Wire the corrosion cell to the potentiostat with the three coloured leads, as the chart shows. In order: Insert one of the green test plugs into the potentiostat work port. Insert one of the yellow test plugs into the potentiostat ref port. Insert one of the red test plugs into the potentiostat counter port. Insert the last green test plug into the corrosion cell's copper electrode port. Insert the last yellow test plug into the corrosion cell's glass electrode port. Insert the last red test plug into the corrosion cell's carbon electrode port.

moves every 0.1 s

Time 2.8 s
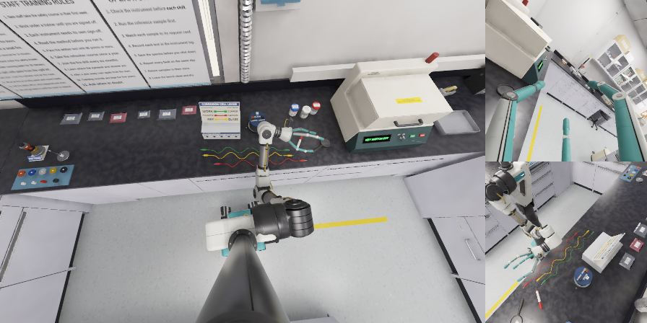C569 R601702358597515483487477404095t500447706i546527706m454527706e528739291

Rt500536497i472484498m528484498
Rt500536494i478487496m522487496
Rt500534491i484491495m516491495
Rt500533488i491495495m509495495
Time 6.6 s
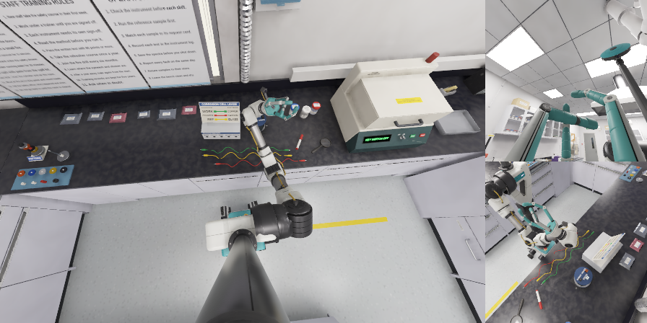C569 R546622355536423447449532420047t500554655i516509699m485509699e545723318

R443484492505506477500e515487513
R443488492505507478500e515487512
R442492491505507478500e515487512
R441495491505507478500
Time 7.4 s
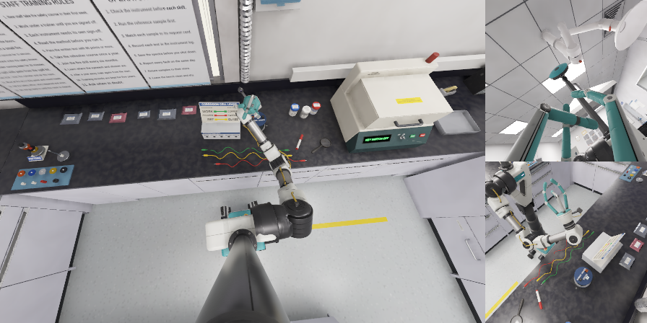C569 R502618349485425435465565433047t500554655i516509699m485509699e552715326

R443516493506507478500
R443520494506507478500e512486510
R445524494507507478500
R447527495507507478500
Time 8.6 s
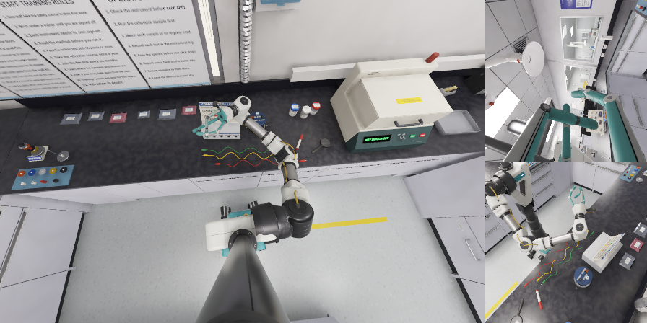C569 R446657347428479434513589457047t500554655i516509699m485509699e558702334

R469553504509508480500
R472555505510508480500e506486507
R475556506511508480500
R479557507511508481500
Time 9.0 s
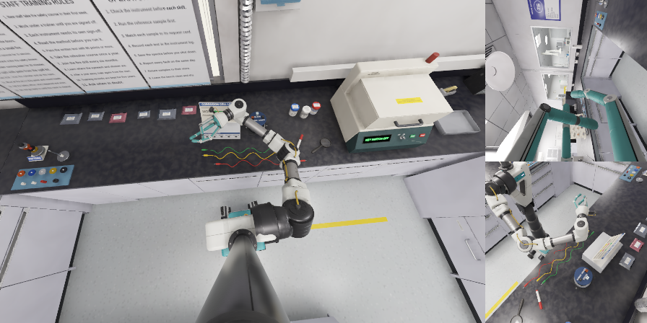C569 R436679349420504441531588465047t500554655i516509699m485509699e560698336

R482558508511508481500
R485559509511508481500
R488559511512507482500
R491560512513507482500
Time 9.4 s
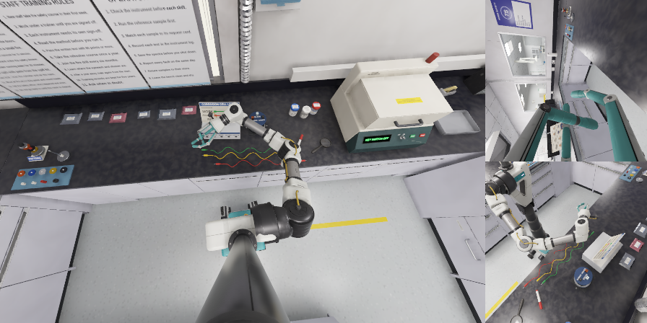C569 R430702354418530450547584472047t500554655i516509699m485509699e560695338

R495559513514507483500
R498559515515507483500
R501559516515507484500
R503558518516507484500
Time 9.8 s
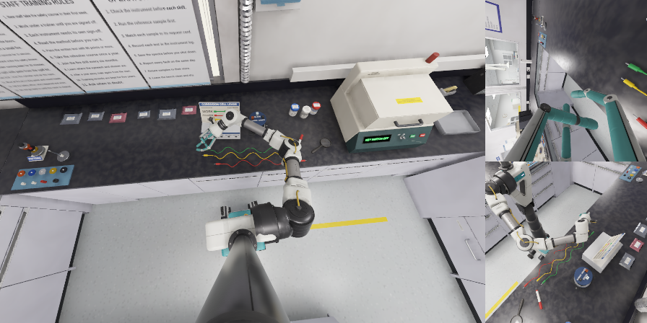C569 R429725360423553464562577482047t500554655i516509699m485509699e561692339

R506557518517506484500
R509556519518506485500
R511553520518505486500
R512548519518504488500
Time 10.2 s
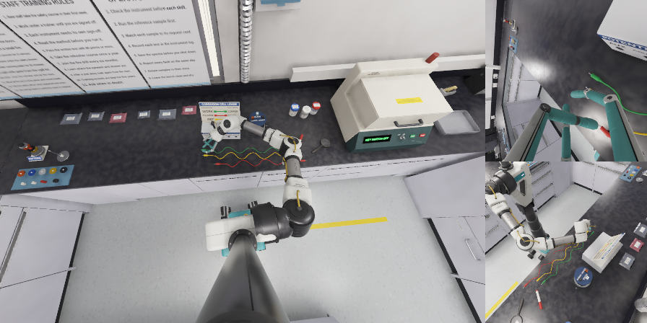C569 R433746369432571482573567492047t500554655i516509699m485509699e561690340

R511539517516503490500
R510531513513502492500e502494502
R507520509509501494500e500494502
R504513505506500496500e500497501
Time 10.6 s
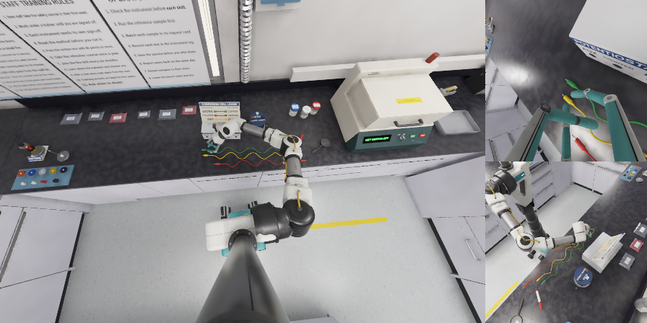C569 R437759375440580496580560500047t500554655i516509699m484509699e561688341

R501506502e500499500
hold
hold
hold
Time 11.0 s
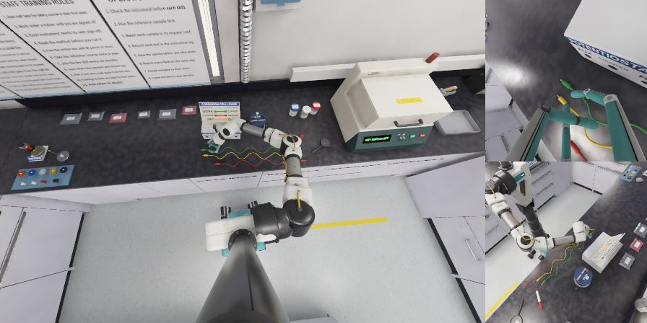C569 R438761376441581498581559502047t500554655i516509699m484509699e561688341

R495501499501501500500
R490504500
R483509502500502500500
R478513503500502500500
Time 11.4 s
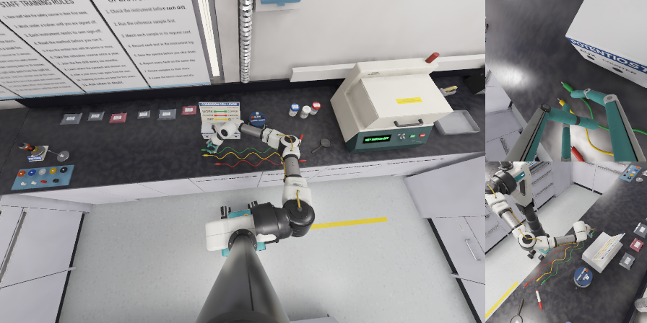C569 R434763377441581499581559501047t500554655i516509699m484509699e558688341

R476517503
R477519503501502500500
R483519502
R489517501
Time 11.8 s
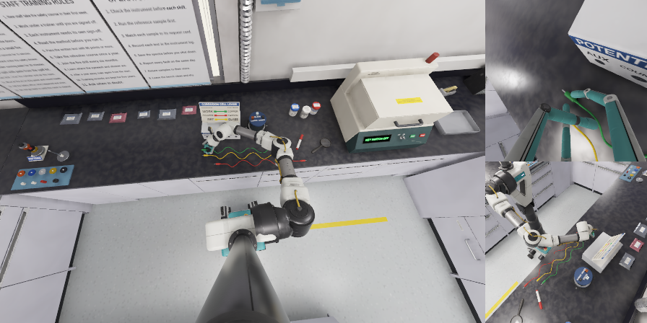C569 R427770378441581501581559499047t500554655i516509699m484509699e550692341

R495513500
R497509499
hold
Ri500500501m500500501
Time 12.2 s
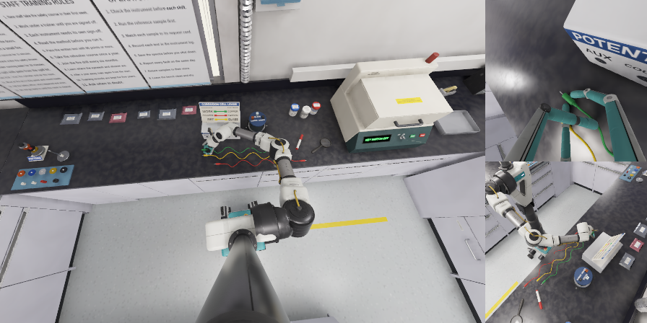C569 R426773379441581501581559499046t500554655i515508699m485508699e547694340

Ri500501502m500501502
Ri501501503m501502503
Ri502503503m500504503
Ri491496500m510497500
Ri484492494m516494494
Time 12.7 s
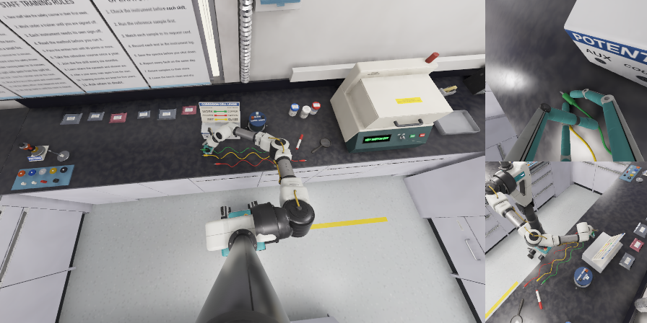C569 R426772379441581501581559499043t500554655i513507701m487507701e547694340

Ri486494494m514495494
Ri490499496m510500497
Ri490502498m509502498
hold
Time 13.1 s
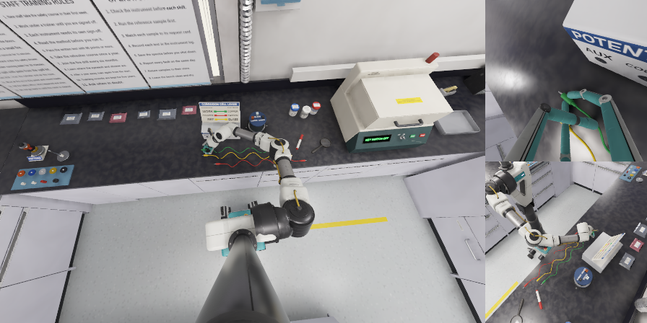C569 R426773379441581501581559499038t500554655i510504699m490504699e547694340

Ri490500497
hold
hold
hold
hold
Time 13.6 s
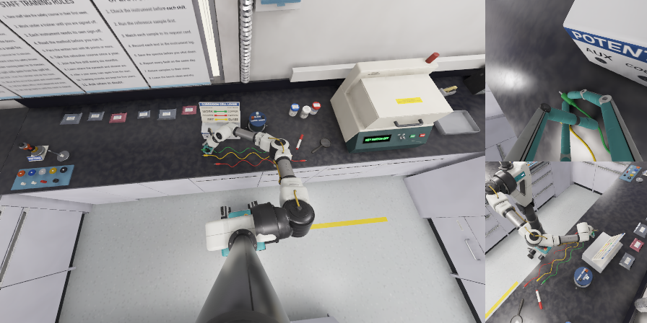C569 R427773379441581501581559499038t500554655i510504699m490504699e547694340

hold
R500500499
hold
R501500499
hold
R500500499
hold
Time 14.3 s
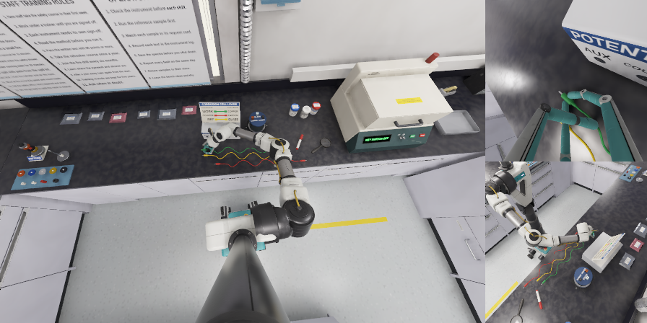C569 R427773379441581501581559499038t500554655i510504699m490504699e548694340

Ri508505500m492505500
Ri508504499m493504499
Ri507504499m493504499
Ri509506501m490506501
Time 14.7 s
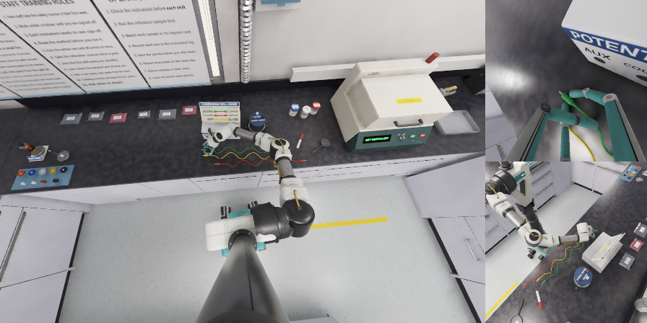C569 R427773379441581501581559499045t500554655i516506697m485506698e548694340

Ri509507502m490507502
Ri507507503m493507503
hold
hold
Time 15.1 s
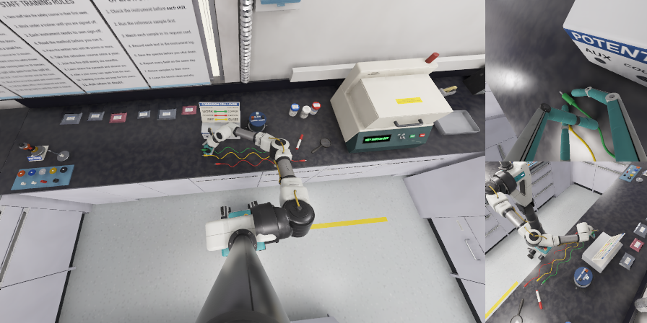C569 R427773379441581501581559499051t500554655i519509698m481508698e548694340

hold
hold
R505494499
R511487498
R514482499
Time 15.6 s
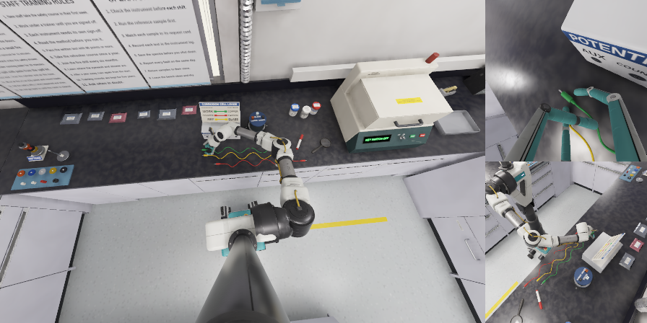C569 R429771378441581501581559499058t500554655i523513700m477513700e550693340

R512480498i492495499m507495499
R507486499i492495499m508495499
hold
R500497499m502500500
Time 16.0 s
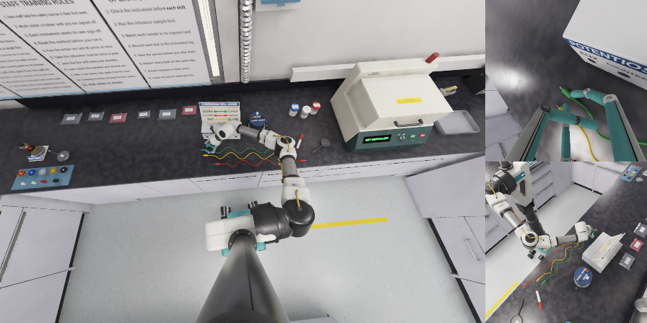C569 R432766378441581501581559499047t500554655i516509699m485508699e554691341

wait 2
R499498499
R499497499
hold
R499497499
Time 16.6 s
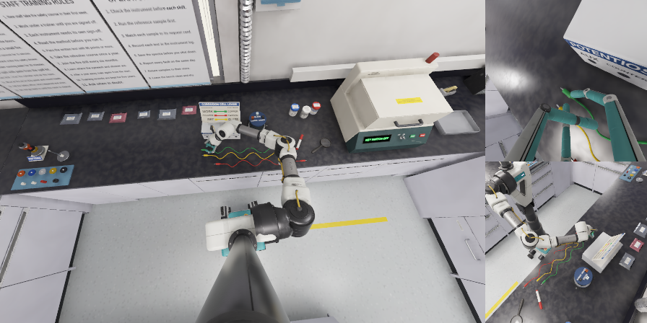C569 R432766378441581501581559499047t500554655i516508699m485509699e554690341

hold
hold
hold
R494503498
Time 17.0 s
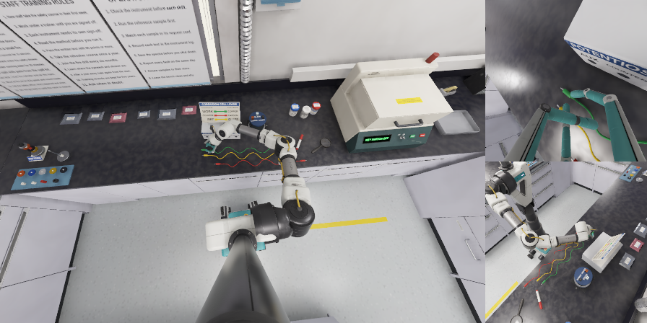C569 R432766379441581501581559499047t500554655i516508699m485509699e554690341

R489509498
R486515498
R487518499
R492516499
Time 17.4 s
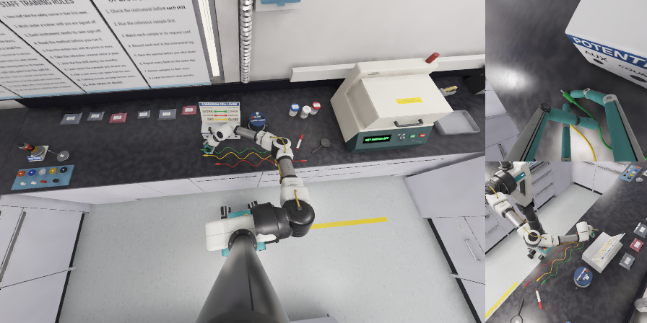C569 R428771379441581501581559499047t500554655i516508699m485509699e550693340

R496512499500500500500
hold
Ri500501501
Ri500502501m499503501
Ri501504502m499504502
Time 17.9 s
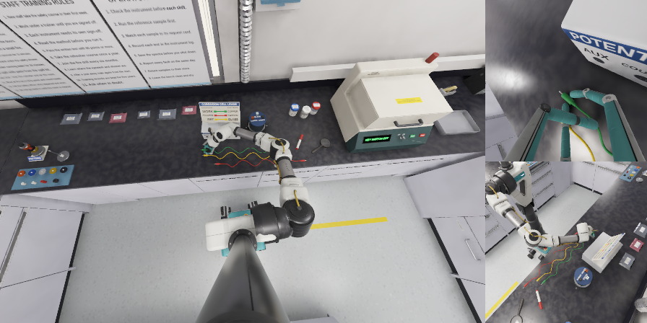C569 R427773379441581501581559499045t500554655i515507699m485507699e548694340

Ri501505502m499506502
Ri490497500m510498500
Ri484493494m516494494
Ri486494494m514494494
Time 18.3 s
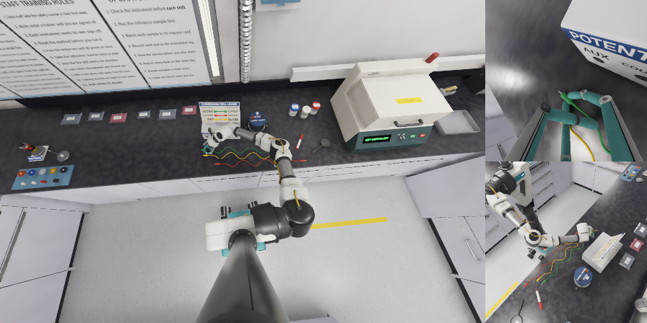C569 R427773379441581501581559499038t500554655i510504699m490504698e548694340

Ri490500496m509500496
Ri491503498m509502498
Ri491502498
hold
hold
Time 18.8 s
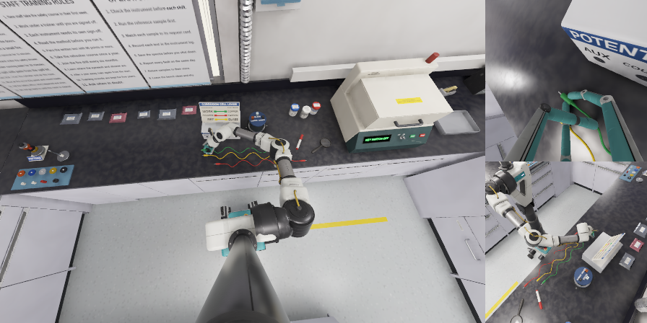C569 R427773379441581501581559499039t500554655i510505698m489505698e548694340

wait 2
R500498499
R500495498500501499500
R502489497500505500500
R504483496500511501500
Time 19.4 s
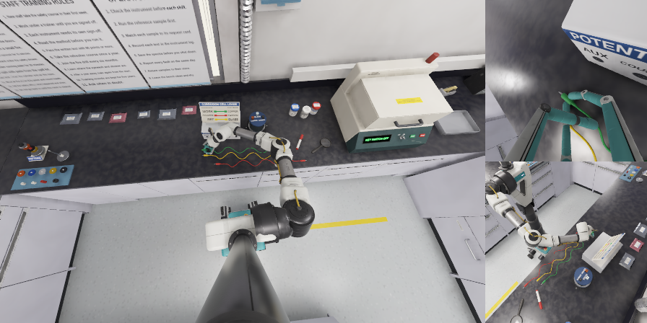C569 R428771378441581503581559496039t500554655i510506699m489507699e549693340

R509480494501516501500
R513479491501520501500
R517480490501521501500
R521482490500522501500
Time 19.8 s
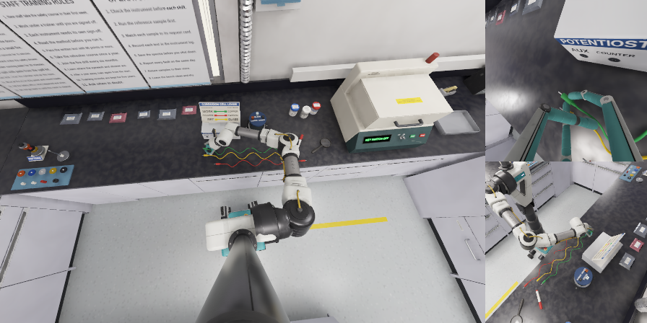C569 R433765377442580518577560479039t500554655i510506699m489507699e557686343

R523485490500522501500
R524487491500522502500
R524489491500522502500
R525490492501523501500
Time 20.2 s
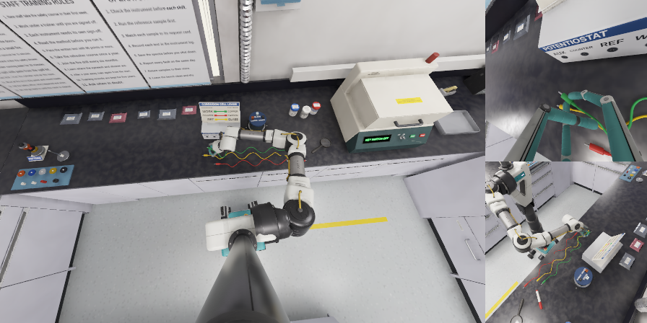C569 R442760375447578533567562460039t500554655i510506699m489507699e566682342

R525492493501523501500
R525493494501523501500e513506495
R526494495501522501500
R526495496501522501500
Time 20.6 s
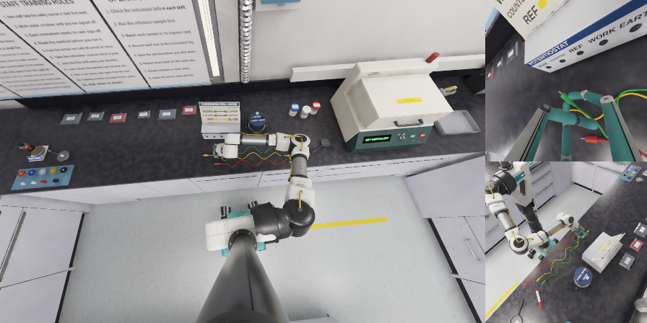C569 R452758374457577547553564444039t500554655i510506699m489507699e570684341

R525496497501522501500
R525497499501523501500
R525498502501523501500
R525500503501523501500
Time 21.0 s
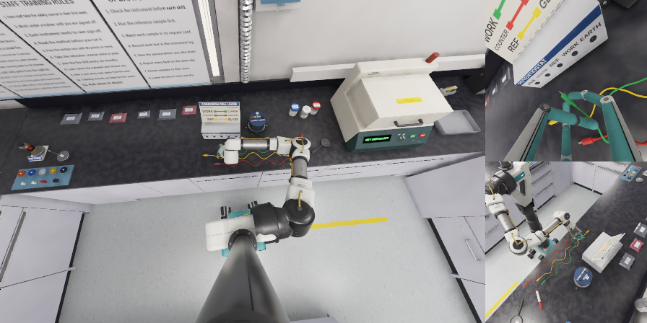C569 R462757375470576557535565432039t500554655i510506699m489507699e572689339

R523501507501522501500
R521502510501522501500e495508497
R516504515501522501500e490508499
R512505518501523501500e485509500
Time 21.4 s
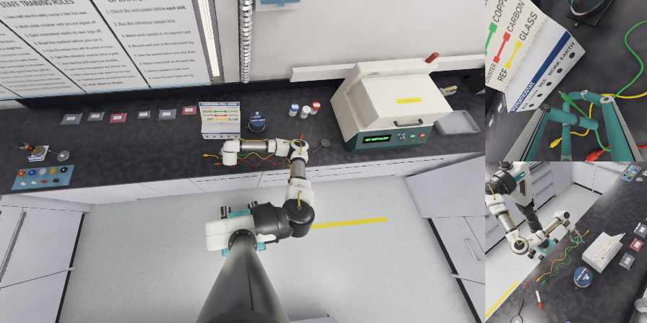C569 R470759380485575564514566426039t500554655i510506699m489507699e570692337

R506505516501522501500e479509501
R502503514502520501500e476503504
R499502510501515501500e480496506
R499501507501509500500e487493506
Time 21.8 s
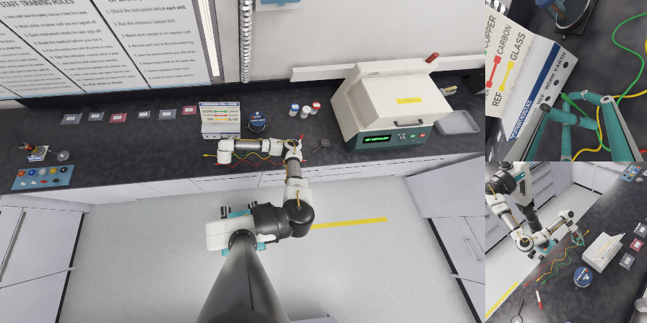C569 R472760385498574567497567426039t500554655i510506699m489507699e563694338

R499500504e495494504
Re499497502
hold
hold
hold
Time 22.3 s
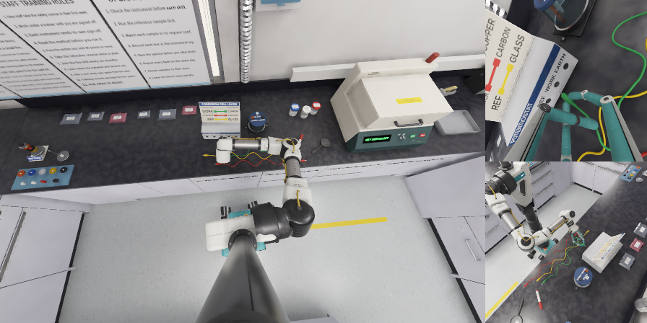C569 R473760386500574567495567426039t500554655i510506699m489507699e561692340

R502500503
R504502507
R506503510500499499500
R505504510500498499500
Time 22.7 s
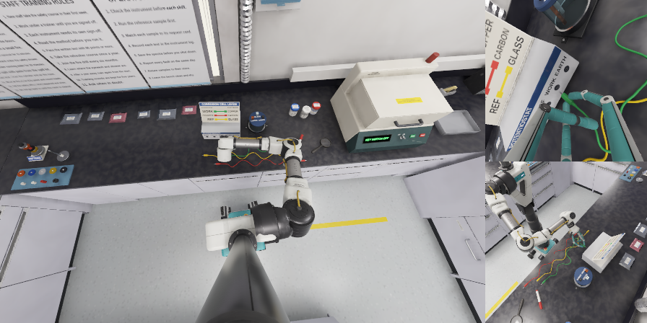C569 R474761389500574567496567426039t500554655i510506699m489507699e562692339

hold
hold
R500499500
hold
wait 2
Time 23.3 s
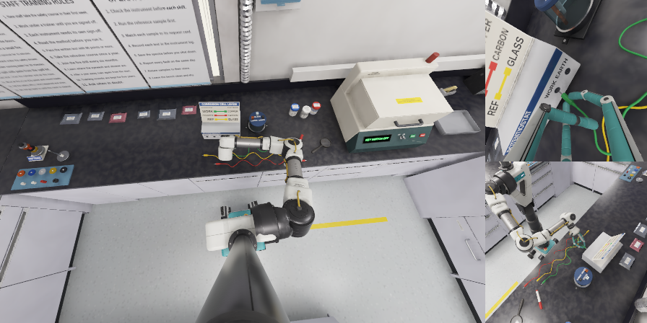C569 R475762390499574567497567426039t500554655i510506699m489507699e563691339

R498500501499499499500
R497502503499499498500
R497503505499499498500
R497504505
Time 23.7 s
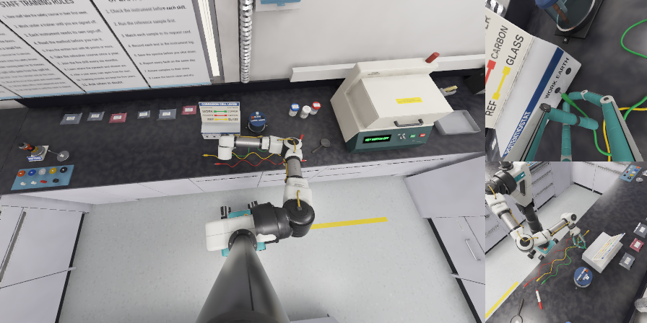C569 R474763392500575566499566425039t500554655i510506699m489507699e562691340

R497503505
R497502505
R498500505
R499499504
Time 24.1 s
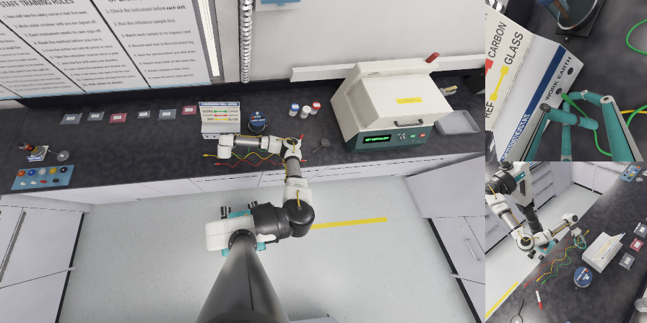C569 R474764394500575566499566425039t500554655i510506699m489507699e561692340

hold
R500499501
hold
hold
